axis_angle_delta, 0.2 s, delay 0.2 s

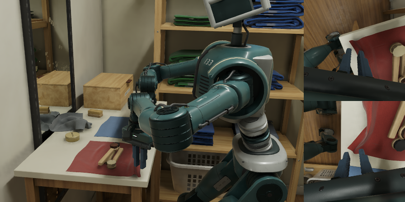R 334 14 50, 1 -1 -100, 95 32 1, 22. L 327 210 40, -1 0 -100, 87 -50 -1, 16. Base. Camera 191 1116 542, 11 -95 -30, -99 -12 2

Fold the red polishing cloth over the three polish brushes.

left position: 0.4 1.5 0.3; rotation: 0.00 0.00 -1.00 9.5; gripper: 1.9
